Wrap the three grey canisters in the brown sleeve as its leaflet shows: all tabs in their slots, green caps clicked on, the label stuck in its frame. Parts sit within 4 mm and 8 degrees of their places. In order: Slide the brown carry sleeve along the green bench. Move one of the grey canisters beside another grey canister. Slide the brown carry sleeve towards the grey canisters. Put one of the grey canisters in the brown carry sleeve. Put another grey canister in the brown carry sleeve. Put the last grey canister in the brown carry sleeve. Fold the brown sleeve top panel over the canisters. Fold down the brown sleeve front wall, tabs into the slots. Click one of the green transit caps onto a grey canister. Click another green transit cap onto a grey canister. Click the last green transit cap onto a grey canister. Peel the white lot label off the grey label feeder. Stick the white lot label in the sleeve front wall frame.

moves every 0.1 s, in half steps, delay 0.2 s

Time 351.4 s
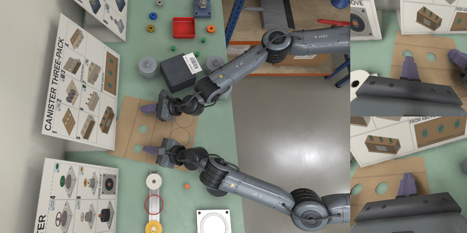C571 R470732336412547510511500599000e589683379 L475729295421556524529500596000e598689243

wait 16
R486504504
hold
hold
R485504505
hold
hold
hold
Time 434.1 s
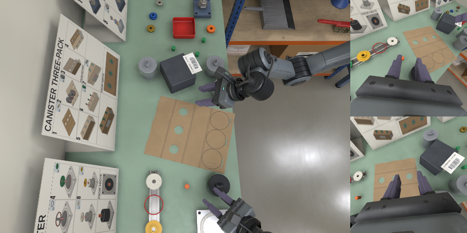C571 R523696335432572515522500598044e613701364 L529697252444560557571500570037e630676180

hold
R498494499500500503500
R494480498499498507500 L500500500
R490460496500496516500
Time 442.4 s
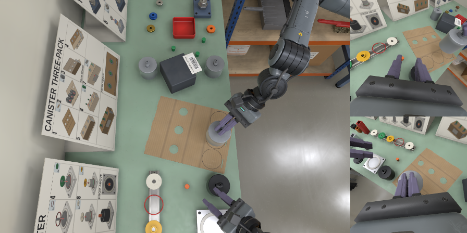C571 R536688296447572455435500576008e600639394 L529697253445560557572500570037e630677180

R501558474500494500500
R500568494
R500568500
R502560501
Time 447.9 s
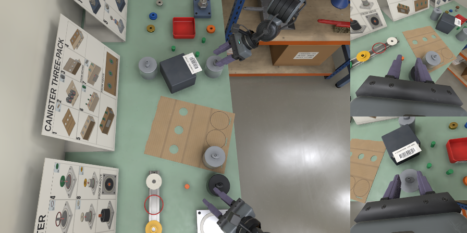C571 R542712383431572491487500599044e637651447 L529697252445560557572500570037e630677180

hold
R502500501500500500476
hold
hold
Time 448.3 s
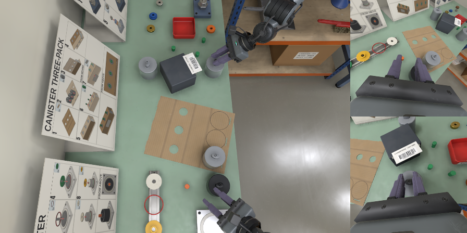C571 R541714382431572491487500599024e636652446 L529697253445560557572500569037e630677180

hold
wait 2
R501466496500498500500
R501438487500494500500
R497444460500482500500
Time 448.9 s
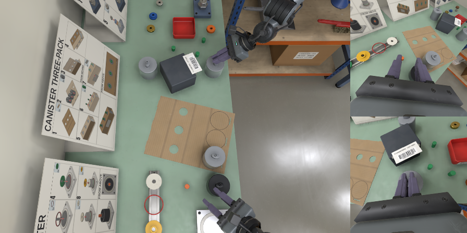C571 R541713382431572491487500599008e637651446 L529697253445560557572500569037e630677180

R497472436500470500500
R498490424500464500500
R502498422500462500500e475496483
R501500423500462500500e476498482
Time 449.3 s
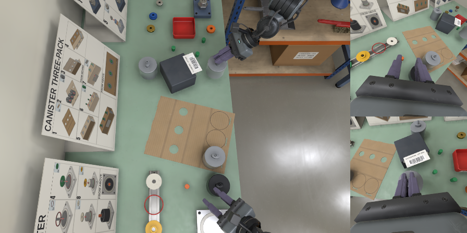C571 R541704372434572480471500596008e633649444 L529697253445560557572500569037e630677180

R501500426499462502500e476500482
R502502425499462502500
R502500425500462500500
R502498425500462500500
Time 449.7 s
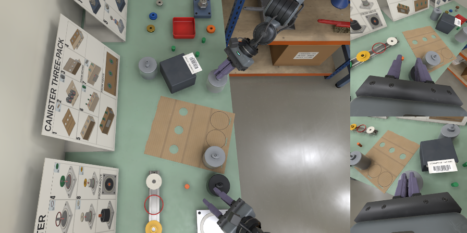C571 R541704355442572462445500583008e627649439 L529697253445560557572500569037e630677180

R502500425500462500500
R504502426500464500500
R504502426500464500500
R505500427500462500500
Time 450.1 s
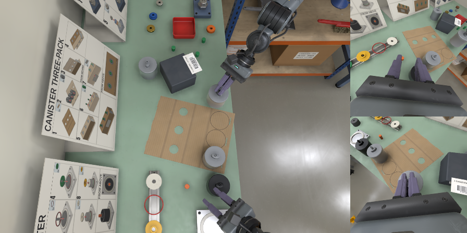C571 R541704339456572447423500564008e619649432 L529697253445560557572500570037e630677180

R505500427500462500500
R504500429500464500500
R504502429498464499500
R504502429500464500500
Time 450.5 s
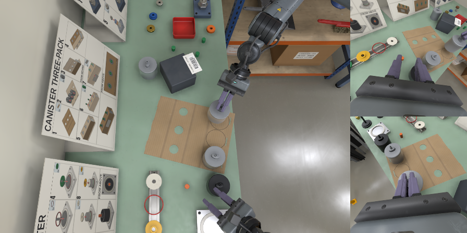C571 R542704322473572437408500539008e611648421 L529697253445560557572500570037e630677180

R504504435499466502500
R502520452500474500500
R502536473500486500500
R502528489500494500500
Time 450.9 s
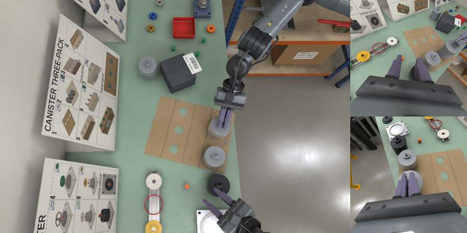C571 R543706308490572431401500514008e604648407 L529697252445560557572500570037e630676180

hold
hold
hold
hold
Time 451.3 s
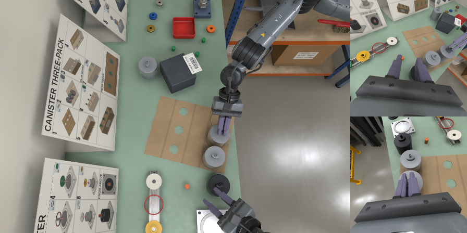C571 R543710305493572431400500510008e603650405 L529697253445560557572500569037e630676180

hold
hold
R498506496
R496512489
R498514490
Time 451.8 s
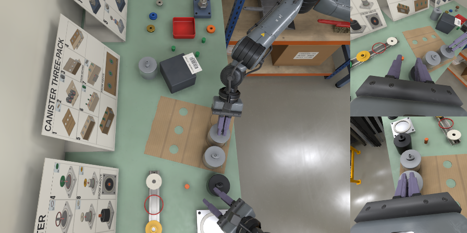C571 R543711305493572431400500510008e603650405 L529697253445560557572500569037e630676180

R498512496500500500520
hold
hold
hold
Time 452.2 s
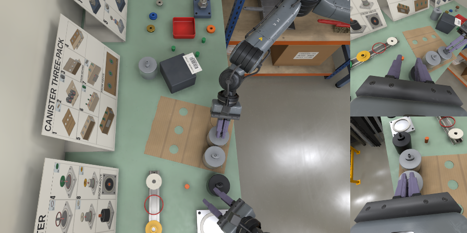C571 R543713304493572431400500510012e602651404 L529697253445560557572500569037e630676180

hold
hold
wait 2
R501472517
R499448534499504502500
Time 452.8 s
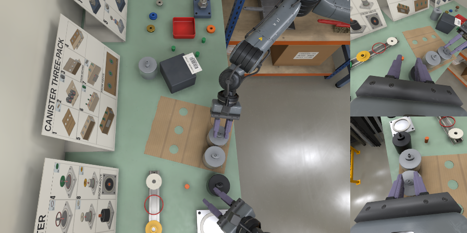C571 R543713304493572431400500510028e602651404 L529697253445560557572500569037e630676180

R482450548497516503500
R465470555497526503500e520488544
R457484552497532503500
R452494549497536503500
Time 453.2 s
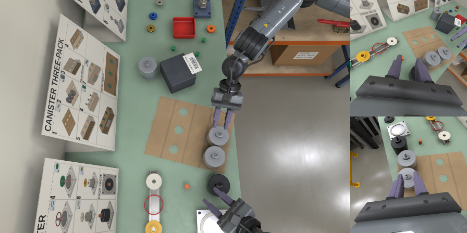C571 R540705312487571431402499518028e605648410 L529697253445560558572500569037e630676180

R454500547497536503500
R454500550496536505500
R455502548496536505500
R455500548498536506500
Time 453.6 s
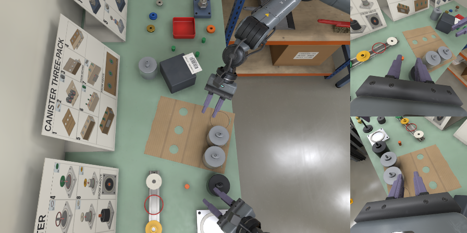C571 R530703323467569436410497543028e608648417 L529697253445560557572500569037e630676180

R454498550498536506500
R452500551497536503500
R454500550497536503500
R455500551496536505500
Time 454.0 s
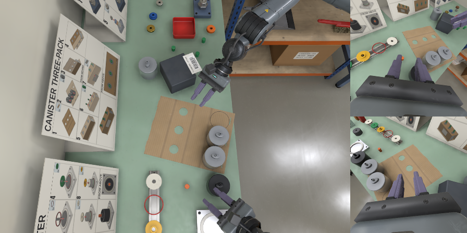C571 R520703334448566446425496566028e611651422 L529697253445560557572500569037e630676180

R455500551498536506500
R457500552499536504500
R455498551496536505500
R457498552496536505500
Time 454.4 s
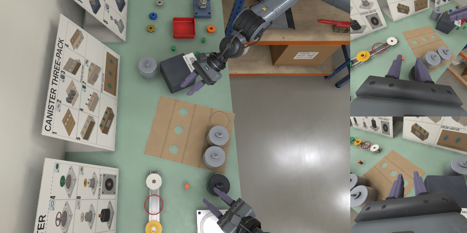C571 R510703345433563461446495584028e612653423 L529697253445560557572500569037e630676180

R458500551499536504500
R457500552499536504500
R457500552496538505500
R460498552496536505500
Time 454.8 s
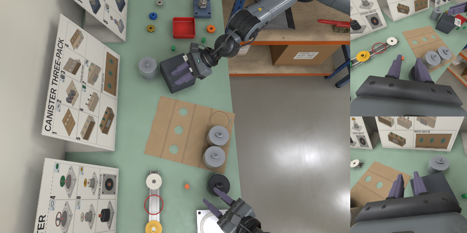C571 R501703357423561479471496596028e611654421 L529697253445560557572500569037e630676180

R461500554499536504500
R458500554499536504505
R454506553496536505500
R449512549496532505516
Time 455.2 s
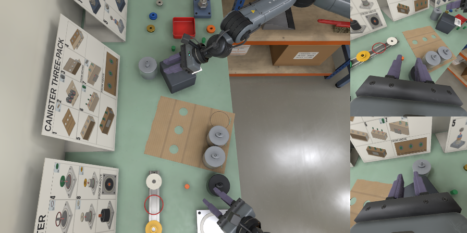C571 R491703369418558500498498600028e608655417 L529697253445560557572500569037e630676180

R451520534500520503500
R459524520502510501500
R478518507
hold
